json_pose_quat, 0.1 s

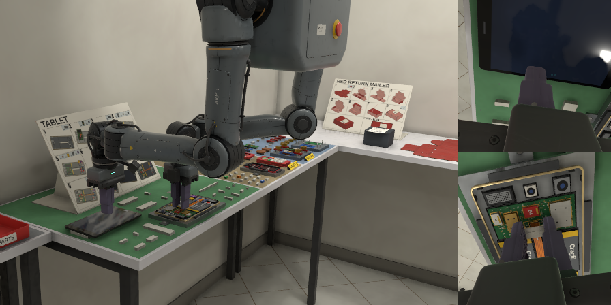R 314 32 40, 0 0 -100, 100 3 0, 21. L 410 235 62, 0 0 -100, 2 -100 0, 0. Base. Camera -557 1192 583, 50 -83 -26, -85 -53 3
{"right": {"position": [0.314, 0.032, 0.040], "rotation": [0.000, 0.698, 0.716, -0.001], "gripper": 0.021}, "left": {"position": [0.410, 0.235, 0.062], "rotation": [0.002, 1.000, 0.011, -0.002], "gripper": 0.000}, "base": [0.000, 0.000, 0.000]}

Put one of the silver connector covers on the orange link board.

{"right": {"position": [0.313, 0.030, 0.035], "gripper": 0.019}}
